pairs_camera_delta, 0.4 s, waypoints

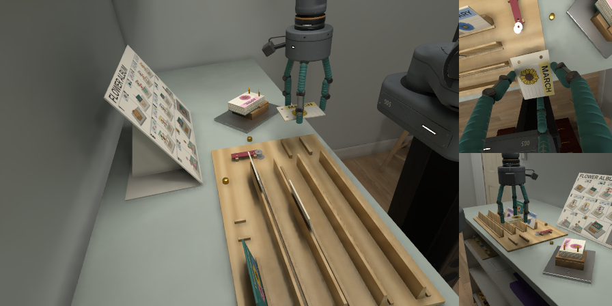R 191 -113 719, 9 81 58, -62 -41 67, 87. Camera 461, -9 -81 -58

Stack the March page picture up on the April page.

position x=-1 y=-13 z=-9 rotation rx=-0.3 ry=+0.2 rz=-0.3 grip=-11
